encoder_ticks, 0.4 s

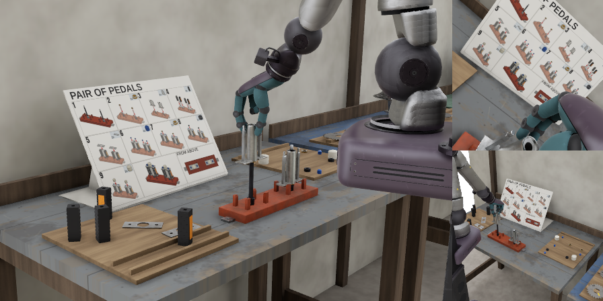R joints -19 7 -35 142 -28 -6 30, 390 -75 996, 0 -1 -100, 96 -27 0, 17, tips 15 30 125, 24 62 125, 7 63 125, -10 43 56, -22 42 51. Torso joints 736. Base. Camera -82 1117 1261, 40 -89 -24, -91 -41 1
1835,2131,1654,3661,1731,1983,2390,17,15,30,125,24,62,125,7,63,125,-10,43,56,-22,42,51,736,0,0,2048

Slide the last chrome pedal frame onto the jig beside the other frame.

1845,2100,1666,3656,1718,2018,2394,33,15,22,124,24,70,125,7,71,125,-10,41,58,-22,41,53,736,0,0,2048
